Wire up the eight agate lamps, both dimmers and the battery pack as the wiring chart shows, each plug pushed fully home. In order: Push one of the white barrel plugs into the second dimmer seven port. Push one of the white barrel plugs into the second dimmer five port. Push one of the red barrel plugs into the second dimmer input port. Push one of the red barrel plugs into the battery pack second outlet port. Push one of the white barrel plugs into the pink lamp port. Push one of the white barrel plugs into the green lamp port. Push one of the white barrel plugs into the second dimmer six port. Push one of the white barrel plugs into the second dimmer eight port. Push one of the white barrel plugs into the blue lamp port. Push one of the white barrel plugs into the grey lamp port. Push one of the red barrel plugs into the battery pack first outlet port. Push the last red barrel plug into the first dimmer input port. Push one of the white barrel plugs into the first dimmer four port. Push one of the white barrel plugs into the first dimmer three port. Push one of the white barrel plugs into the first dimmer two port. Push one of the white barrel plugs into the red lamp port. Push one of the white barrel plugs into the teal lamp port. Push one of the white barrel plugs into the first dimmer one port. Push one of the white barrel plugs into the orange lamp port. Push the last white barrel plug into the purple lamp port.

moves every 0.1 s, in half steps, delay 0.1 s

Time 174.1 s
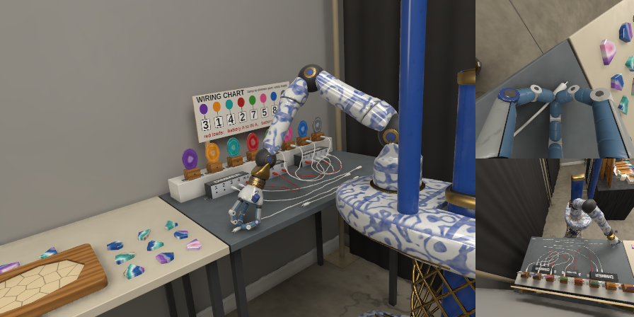C515 R488628503454583469417472549005t500489632i509505630m492506632e565515544

R506468504t500505497i498499500m506495495
R504478505i496497498
R501490502t500505497i495497497m507494495
hold
Rt500506496i495497497m508493494
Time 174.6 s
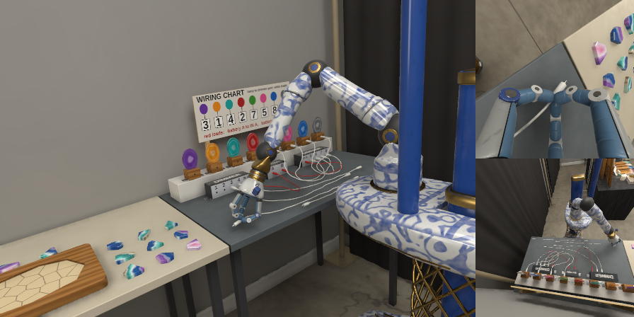C515 R489623504454583469417472549002t500490632i506503629m493506632e569511546

Rt500507496m509493493
R501498502500502500500t500508495i494497496m510493492
R499484507500508500500i493497495m511492491
R500466513501516502500t500509494i493496495m512491490
R500446527502528504500i492495494
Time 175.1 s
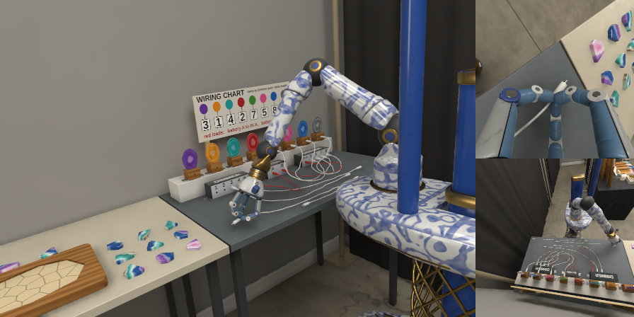C515 R489620505452583470419472552001t500491632i506503629m493506633e570510545

R497434539500538504500t500510493m513490488
R496438555500548504500t500511493i491495493m514490488
R495448567503552505500t500511492i490494492m515490487
R494456574503554505500t500512491i489494491m515489486
R492464580503556505500t500512491m516488485
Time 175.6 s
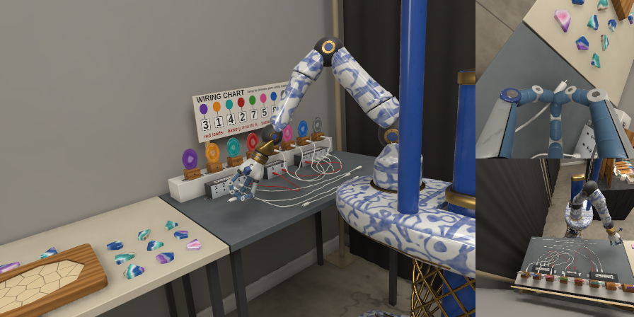C515 R488606518441580492446469578001t500491633i506503630m493507633e577494529

R492476584503558505500t500513491i488493490
R492486584503558507500t500513490i487493489m517488484
R492498584503556507500t500514490i487492489m518487483
R491510582504556505500t500514489i486492488m519487482
R492526580504558505500t500515488i485491487m519486481
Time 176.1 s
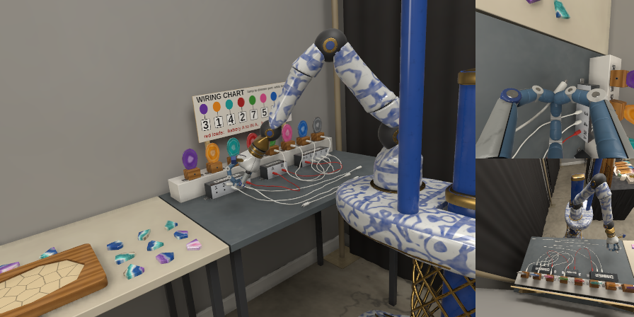C515 R486602541440577522492468594000t500491633i505503630m493507634e573490510

R489534579505558506500i485491486m520486480
R489542579505556506500
R488546577504554505500t500517487i484490485m521485478
R487550571504548505500t500517486i483490484m522485477
R486554562506542504500
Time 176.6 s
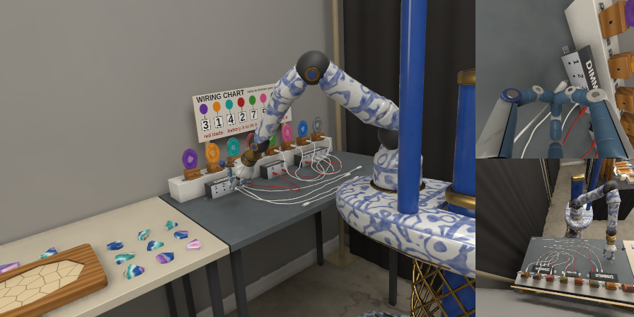C515 R483612562455575549540468586000t500492633i505503630m493507634e556505494

R484554554504534505500t500518485i482489482m523484475
R485548543504526503500
R491536531503516501500t500519484i481489481m524484474
R495524518503510501500
R498512510t500518485i482489482m523484475
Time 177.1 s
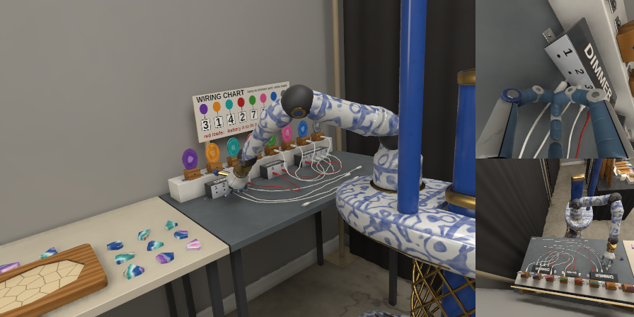C515 R480623573467573560560467573000t500492633i505503630m493507634e543527486

Rt500514488i486491487m519486481
Rt500514489i486491488
hold
hold
R499502503499500498500
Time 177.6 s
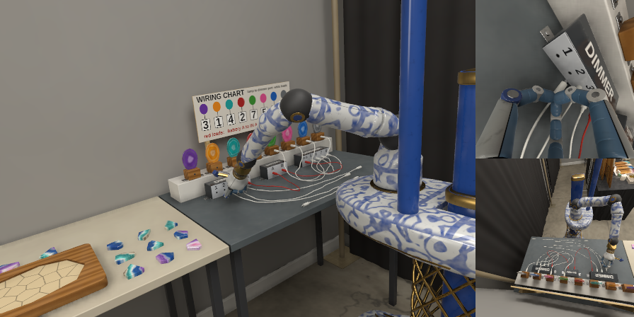C515 R480624574467573561561467572000t500492633i505503630m493507634e542529486

R495502504496500497500e501494520
R495502507495498498500e501490526
R495500507495498498500e500494522
R493500508e498498519
R492500511e496504515
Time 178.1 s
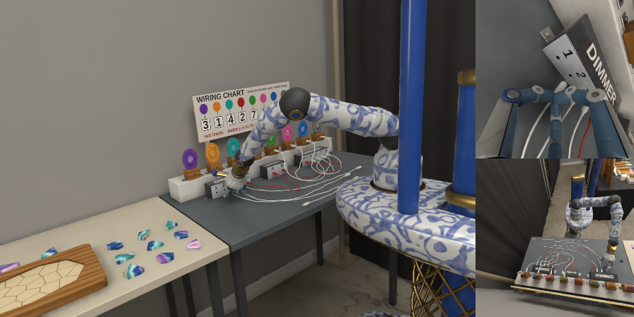C515 R479625576468575558560468574000t500492633i505503630m493507634e542529490

R493500512
R493498512
R493498512
R493500512
R494500514t500516487i484490485m521485478
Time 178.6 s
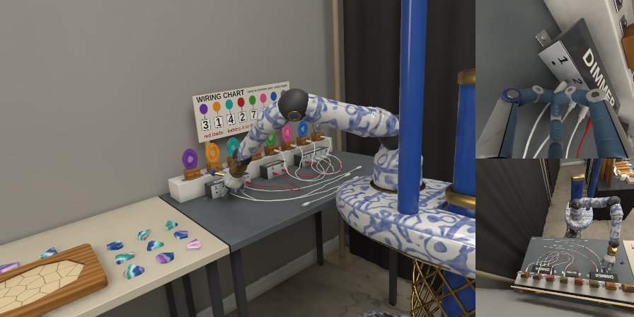C515 R477625578468575558560468574000t500492633i505503630m493507634e541530493

R494500514t500518485i482489482m523484475
R492500515t500520483i480488480m525483472
R492500515
R494500514
hold
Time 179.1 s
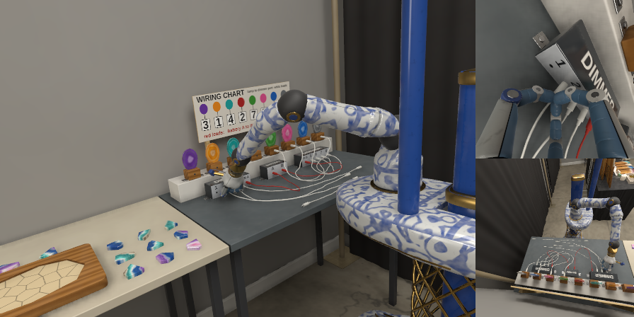C515 R476625579468575558560468574000t500492633i505503630m493507634e540531494

hold
R499500507t500516486i483490483m522485476
R500500504t500503494i497498494m507493489
R504500498t500487499i513507501m489504497
R508496489t500481501i520511503m482508499
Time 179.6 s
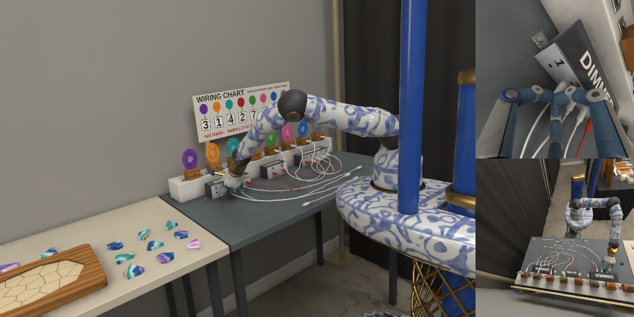C515 R476625580468575558560468574001t500490632i506503629m493506632e540530494

R515482475t500479503i518511504m480510501
R520466468500504500500t500490501m489506501
R527442465499514498500m496502501
R539428466497524499500t500501499
R568432476497534499500
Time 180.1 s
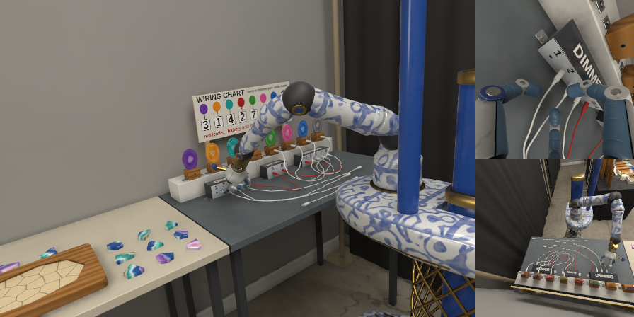C515 R482616573472576559564469570042t500470633i525514632m475515632e544525486

R598450491497540499500
R617466503496542500500
R624476509496542500500
R628480512497540499500
R628480512497540499500
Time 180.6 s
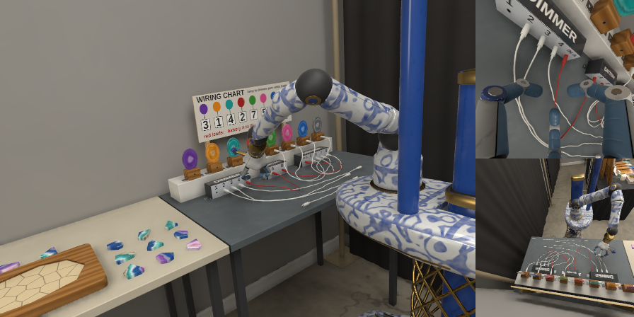C515 R510606572492578562584472546042t500471632i525514632m475514633e551517473

R630484511496540497500
R630488511496542497500
R628490512497542499500
R628494512497540499500
R630498512496540497500
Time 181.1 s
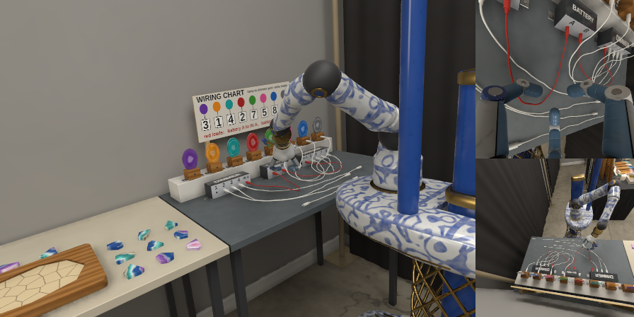C515 R544602575513580559595474515042t500471632i525514632m475514633e556512470

R630500512496540497500
R630504512495542498500
R630508512496542500500
R628510512497540499500e491490555
R628510512496538497500
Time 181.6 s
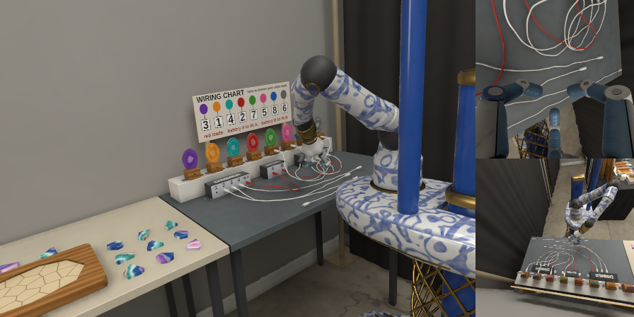C515 R578603578532582548595474482042t500471632i525514632m475514633e556509478

R626518512496540497500
R616526510497540499500
R588534507497530499500
R555536503497518499500
R527528500
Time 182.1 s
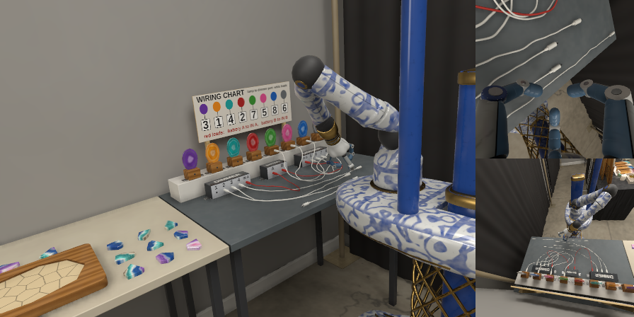C515 R606610580545583533585472455042t500471632i525514632m475514633e553508498

R511516499500504500500
R504506500
hold
hold
hold
R504508509t500506500i495497500m505497500
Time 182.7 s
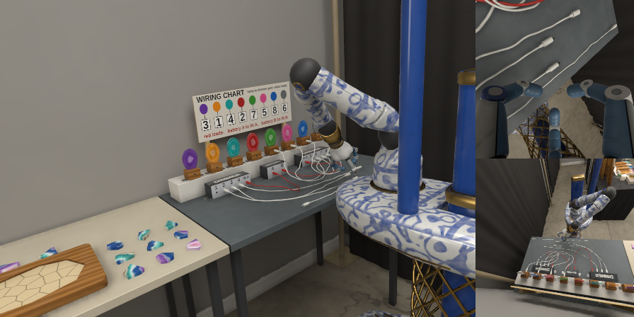C515 R609613580546583532583472453042t500471632i525514632m475514633e552509504

R509516518t500512500i491495500m510495500
R513524527500502500500t500511500i490494500m510494500
R515530531t500503498i495497497m506497496
R517534532t500497500i499499500m502499500
R517534530501502502500t500500501i498499501m502499501
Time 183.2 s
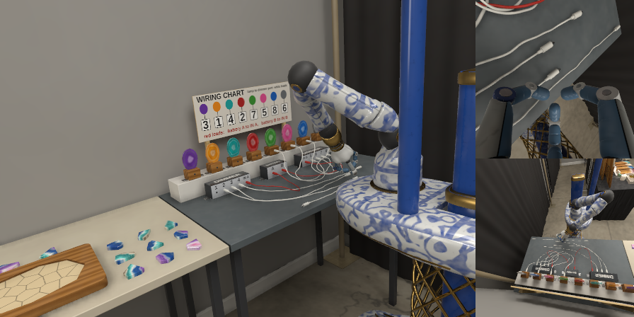C515 R611618585547583531583471452020t500482632i516509632m484509632e552511513

R513532523t500502501
R510530515t500501499i499499499m502499499
R507528510t500508495i489494492m511493492
R504526505t500502500i499500500m500500499
R503518501t500503499i496498498m503498498
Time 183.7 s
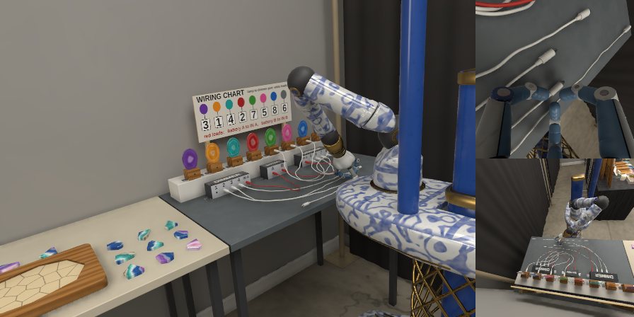C515 R615627590547583531582472451013t500483631i512507630m489507631e553515526

R503512501t500498503i505503504m495503504
hold
R500502500m496503503
Rm496503503
Rm495503503
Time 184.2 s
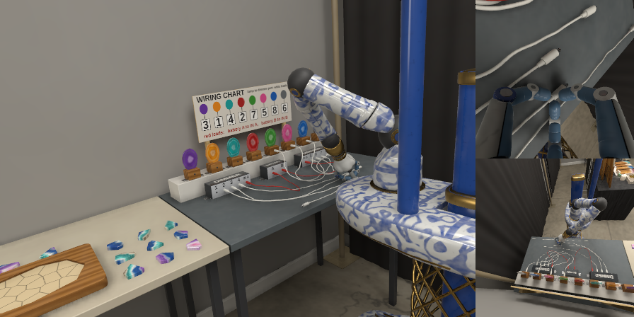C515 R615630591546583531583472451014t500484633i514508633m489507631e554516528

Rt500503500i498499500m499500502
R502506499t500505500i496497500m502498502
R502510499t500505500m502498501
R502512499t500505500i496497500m503497501
R503512501t500499500i499500500m503497500
R503514501t500503498i495497497m503497497
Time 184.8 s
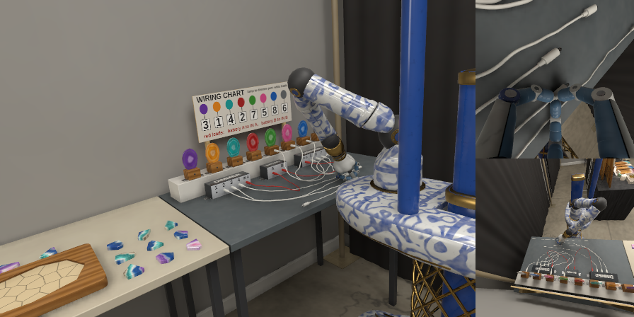C515 R615630591546583531583473451008t500489633i512507633m491507633e554516529

Rt500504497i494497496m504496496
hold
R503510501
R503504501i495497499
R503496501
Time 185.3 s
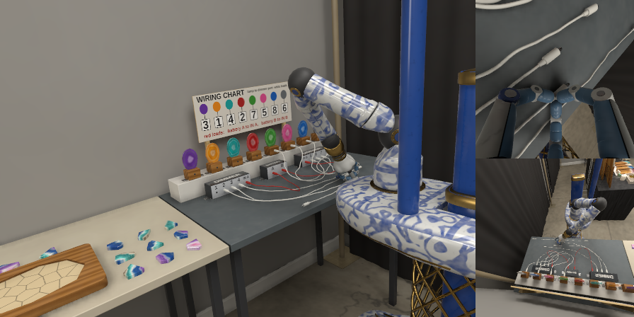C515 R615630591546584531583473451006t500490632i510506630m492507632e554516529

R503488501m503496498
R500480500m504496497
R496472497t500505497i497498498m505495496
R493468495t500505497i497498498m506495496
R496478495t500505497i496498498
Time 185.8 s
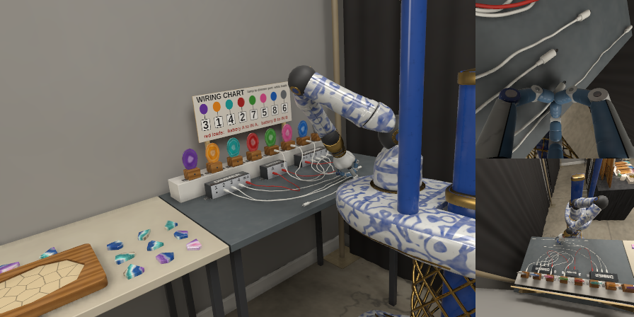C515 R614625590546583531583473451002t500490632i506504630m492507632e554514525

Rt500506497i496498498m507494495
Rt500507496i496497497m508493494
Ri495497496m509493493
Rt500508495i494496496m510492492
Rt500509494i493496495m511492491
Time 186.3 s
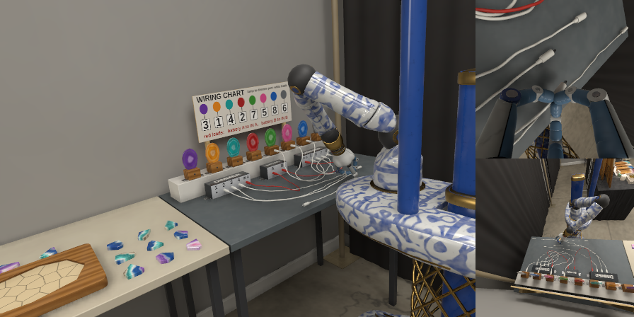C515 R614624590546583531583472451001t500491633i506503630m492507633e553514523

R495486503502496499500
R488468503502490499500t500510493i492495493m512491489
R476448505502482499500
R465432510502476499500t500511492i490494492m513490488
R439428516504466500500m514489488
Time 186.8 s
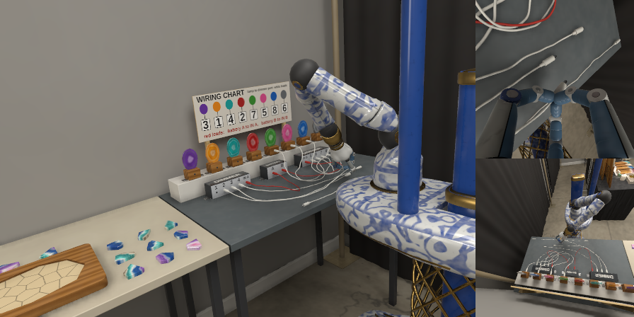C515 R610615591543583536587473459001t500491633i505504630m492507633e554510517

R412434525506456499500t500512491i489493491m515489487
R395444531507450497500i489493490m515488486
R387450533507448497500t500513490i488493489m516488485
R385456533506448499500i487492489m517488484
R385462533506450499500t500514489i487492488
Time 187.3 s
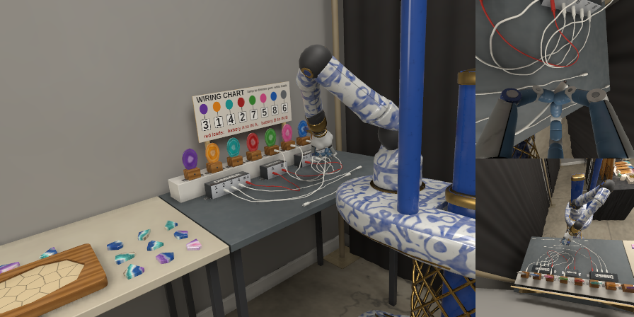C515 R585599598526580555596472496001t500491633i505503630m492507633e560501501

R383470534506450499500i486492488m518487483
R381476535506448499500t500515489i486491487m519487482
R380482536505448502500
R380490536505448502500t500516487i484490485m520486480
R378496537507448501500
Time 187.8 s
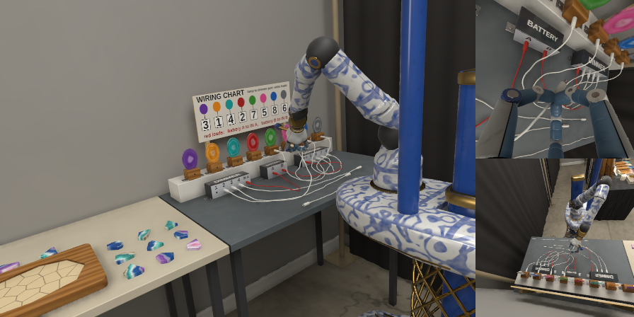C515 R553593608499576564588470537001t500492633i505504630m493507634e565496502

R381500538507448501500t500517486i483490484m521485478
R393514545505452502500i483489483m522485477
R412530552504456503500t500518485i482489482
R438544552504464503500m522484476
R464546549504472503500t500519484i481488481m523484475
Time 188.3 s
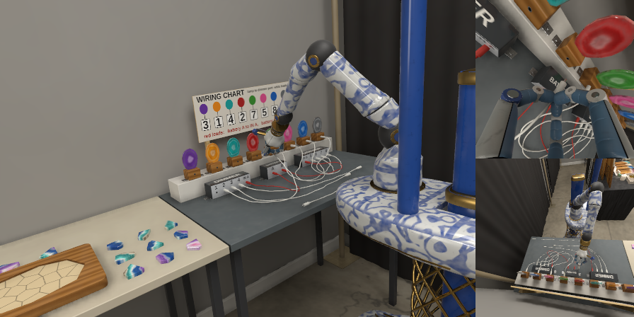C515 R525597619473573562566467568000t500492633i505504630m493507634e569497522

R483538535501482502500i480488480m523483474
R493526523499490503500
R499516512
R499506507501498502500t500518486i482489483m521484477
R501502502500498500500t500515489i486491487m518486482
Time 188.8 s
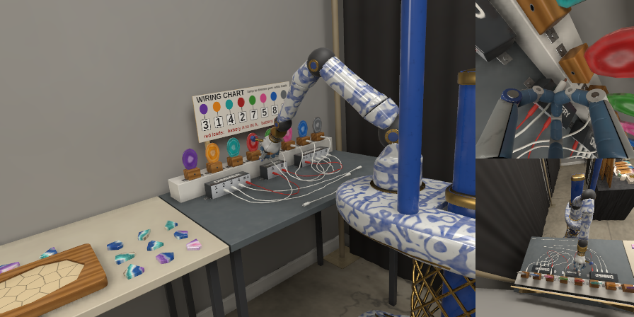C515 R521604626466572560558466574000t500492633i505504631m493507634e573502538

hold
Rt500515488
hold
hold
R498498505500502500500
R494496512500506500500
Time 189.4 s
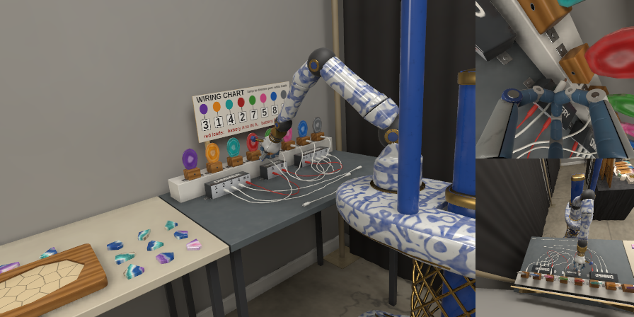C515 R521604626465572560558466575000t500492633i505504631m493508634e574502539

R491496513
R490496516
R491498513
R493500512
R494500510
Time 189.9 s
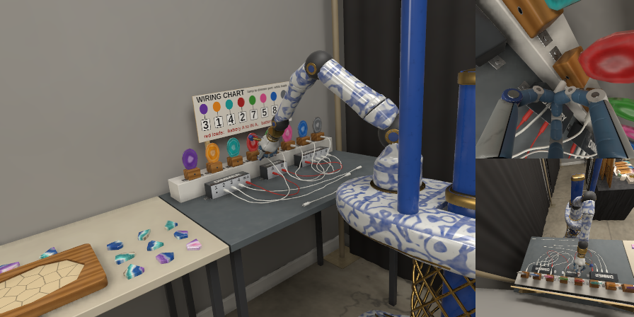C515 R519603630467573560560466573000t500492633i505504631m493508634e571504539

R492500511
R490498511t500516487i484490485m520485479
R491498513t500518485i482489482m522484476
R491498513t500520483i480488479m524483473
R491500513
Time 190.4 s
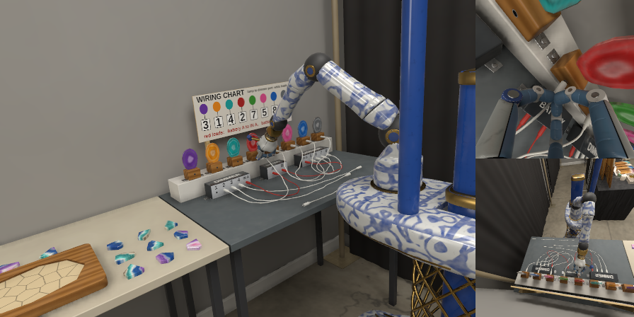C515 R518604631467573560559467573000t500492633i505504631m493507634e570506540

R491500513
hold
hold
hold
R498498505
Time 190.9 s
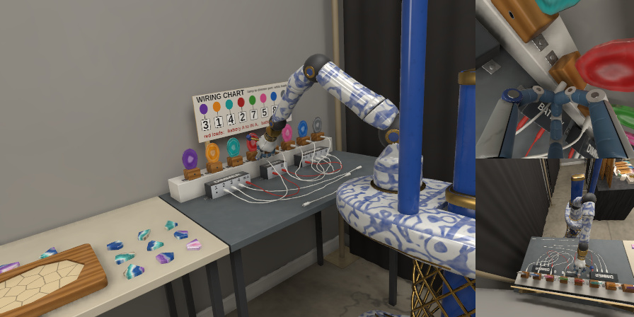C515 R517604632467573560559467573000t500492633i505504631m493507634e570507541

R501498502t500515486i485490484m519486478
R505498496t500500496i500499496m503495491
R509496487t500483499i516508502m487504498
R516486474500502500500t500481500i520511502m482507499
R523470465500504500500t500482502m482509503
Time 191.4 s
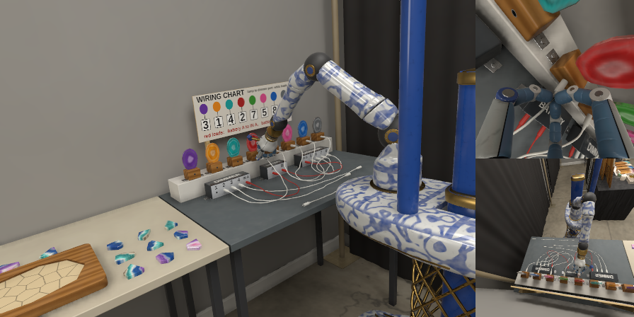C515 R518603631467572560560466573014t500483632i512507630m488508630e571505540

R537462453498516501500t500492500i509505501m491505501
R555462444496532500500
R582474454496544500500
R604490472496550500500
R621504488494554501500t500501500
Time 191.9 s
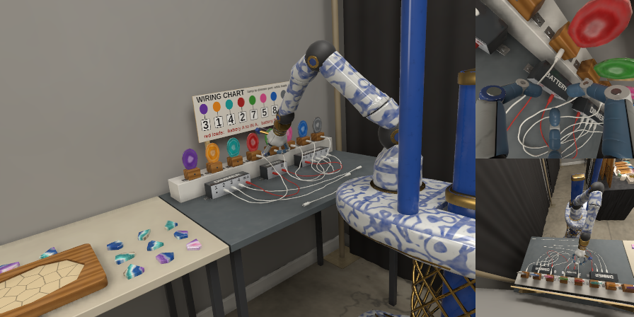C515 R533596619481574565575469558042t500471632i525514632m475514632e569497522

R624512495494554501500
R625514497495552498500
R627514496495552498500e475518490
R627514496494552501500e479520502
R627514496494552501500e479524512
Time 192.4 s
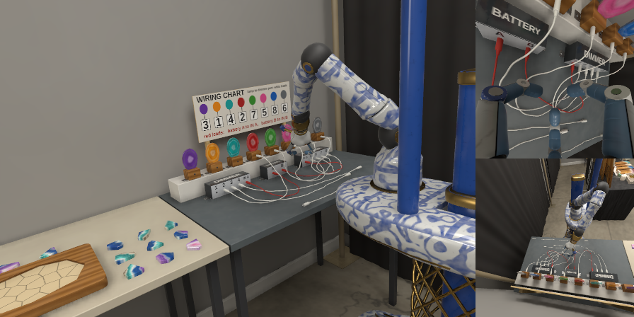C515 R567599617509578562594473520041t500472632i525514632m475514632e564499515

R627516496495552498500e481526520
R627516496495552498500e484528530
R628516498493552499500
R625514497494552501500
R621522497494552501500
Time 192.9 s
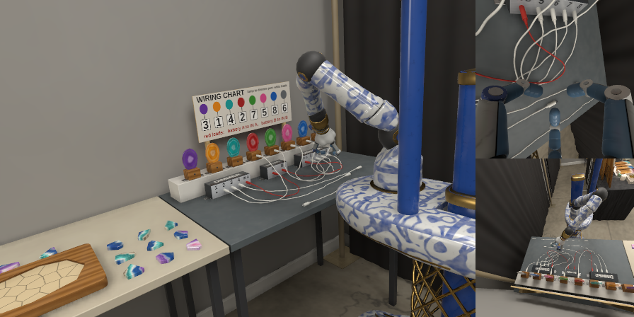C515 R601603616534581547594474477041t500472632i525514632m475514632e561504521

R612530497493548499500
R584536499495536498500
R553538499497522499500
R526528499500512500500
R511514499
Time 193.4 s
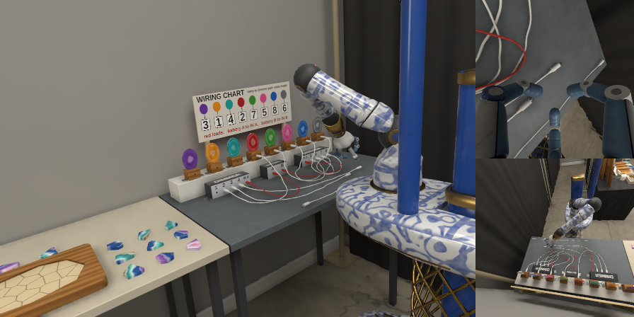C515 R623612615547583530582472449041t500472632i525514632m475514632e560514537

R502506499
hold
hold
hold
R506508508t500506500i495498500m505497500
R512516516t500511500i490495500m509495500
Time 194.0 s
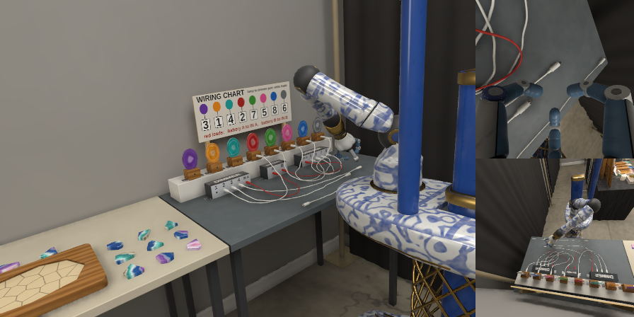C515 R624613615547583530581472449041t500472632i525514632m475514632e560515538

R518524524498498501500t500511500i490494500m510494500
R520530528t500503498i494497497m506497497
R521534530500498500500t500497500i499499500m501499500
R520534528500496500500t500500501i498499501m502499501
R516532523
